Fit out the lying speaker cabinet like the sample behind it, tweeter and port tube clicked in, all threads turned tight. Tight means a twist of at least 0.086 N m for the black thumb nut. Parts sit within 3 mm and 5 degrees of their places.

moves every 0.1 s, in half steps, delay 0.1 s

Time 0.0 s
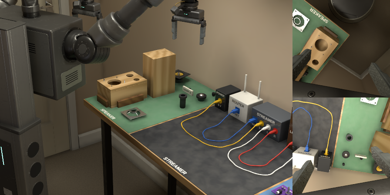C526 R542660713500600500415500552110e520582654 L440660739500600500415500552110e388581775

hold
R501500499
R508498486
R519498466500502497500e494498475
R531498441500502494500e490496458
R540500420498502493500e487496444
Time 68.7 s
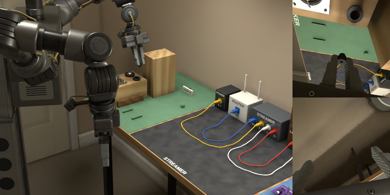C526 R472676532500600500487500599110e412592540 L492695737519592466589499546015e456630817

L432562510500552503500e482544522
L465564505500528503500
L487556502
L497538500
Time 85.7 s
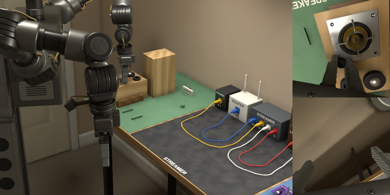C526 R472676532500600500487500599110e412592540 L477715740500600500480500598021e471611791

L499500501500380500500
L500500500500376500500e500496497
L500500500500376500500
L500500500500376500500
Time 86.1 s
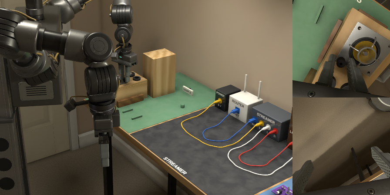C526 R472676532500600500487500599110e412592540 L477715740500600500416500555023e471611791

L500500500500374500500e499496499
L500500500500376500500
L500500500500376500500
L499500501500374500500e498494496
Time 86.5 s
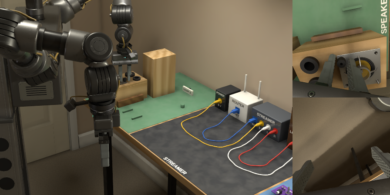C526 R472676532500600500487500599110e412592540 L477715740500600500404500470023e471610790

L499500501501374501500
L500500500501374501500
L500500500500374500500e500498497
L500500500501376499500
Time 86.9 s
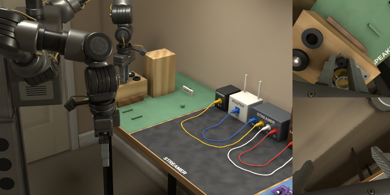C526 R472676532500600500487500599110e412592540 L477715740499600500463500407023e471609790

L500500500501376499500
L500500500500376500500e499498499
L500500500500374500500
L499498501500374500500
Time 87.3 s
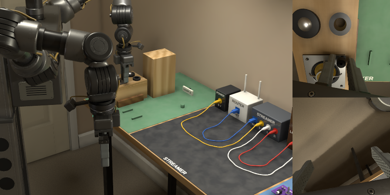C526 R472676532500600500487500599110e412592540 L477715740500600500547500412023e471609789

L499500501500374500500e500496497
L500500500500374500500
L500500500500374500500
L500500500500376500500e498496496
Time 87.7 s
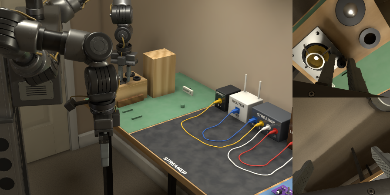C526 R472676532500600500487500599110e412592540 L477715741500600500598500482023e471608789

L500500500501374501500
L500500500501376501500
L500498500500376500500e499496499
L500500500500384500500
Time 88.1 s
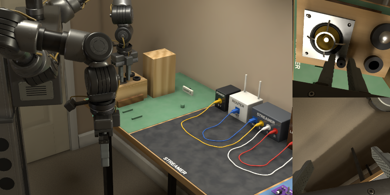C526 R472676532500600500487500599110e412592540 L477715740499600501577500564023e471608788

L500500500500424500500
L500500500500468500500
hold
hold
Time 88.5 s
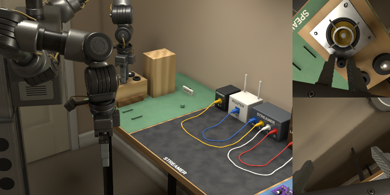C526 R472676532500600500487500599110e412592540 L477715740499600500531500595023e471608788

hold
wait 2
L499502501
hold
hold
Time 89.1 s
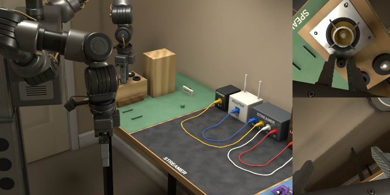C526 R472676532500600500487500599110e412592540 L477715741500600500531500595023e471608789

hold
L500500500500512500477
L500500500500532500500
L500500500500568500500e500498497
L500500500500602500500
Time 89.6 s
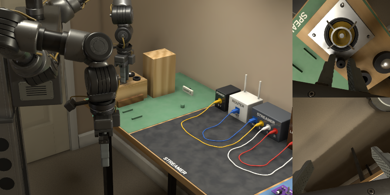C526 R472676532500600500487500599110e412592540 L477715741500600500541500591020e471608789

L500500500500622500500
L500500500500626500500e501500499
L500500500500624500500
L500500500500624500500
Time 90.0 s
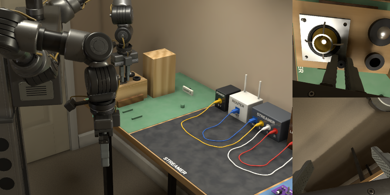C526 R472676532500600500487500599110e412592540 L477715741500600500593500536014e471608789

L500500500499624501500e499502504
L500500500499624501500
L499500501499624501500
L499500501499626501500e500502503
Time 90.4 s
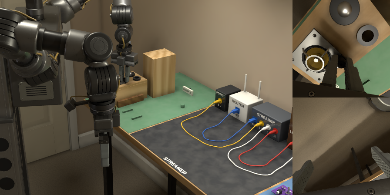C526 R472676532500600500487500599110e412592540 L477715741500600501588500452014e471609789

L497500500499626501500
L497500500500624500500
L499500501500624500500e499502501
L499500501499624501500
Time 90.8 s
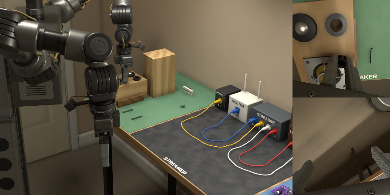C526 R472676532500600500487500599110e412592540 L477715740500600500518500402014e471609789

L499500501499626501500
L499500501500626500500e500502500
L499500501500624500500
L499500501499624501500
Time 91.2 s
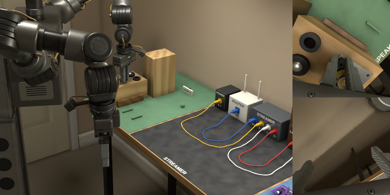C526 R472676532500600500487500599110e412592540 L477715740500600500435500424014e471610790

L499500501499626501500e499502504
L499500501500626500500
L499500501500624500500
L499500501501624501500e501502501
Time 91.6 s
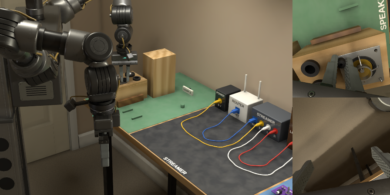C526 R472676532500600500487500599110e412592540 L477715740500600500400500501014e471610790

L499500501501624501500
L499500501500626500500e500500500
L499500501500626500500
L499500501501616501500
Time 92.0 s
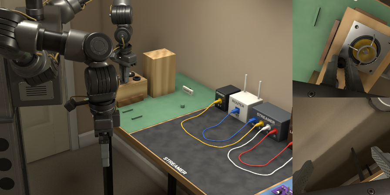C526 R472676532500600500487500599110e412592540 L477715740500600500438500578014e471611791

L499500501501576501500e501500499
hold
L499500501501506501500
hold
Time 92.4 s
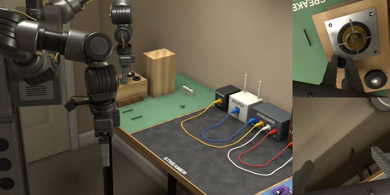C526 R472676532500600500487500599110e412592540 L477715740500600500488500599014e471611791

hold
L500500500500486500510
L500500500500468500508
L500500500501430501500
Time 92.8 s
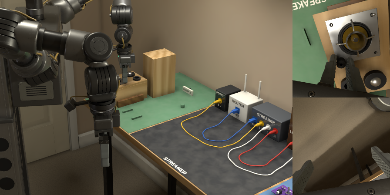C526 R472676532500600500487500599110e412592540 L477715740500600500482500598024e471611791

L500500500501398501500e501494496
L500500500500380500500
L500498500500376500500e497492497
L499500501500376500500
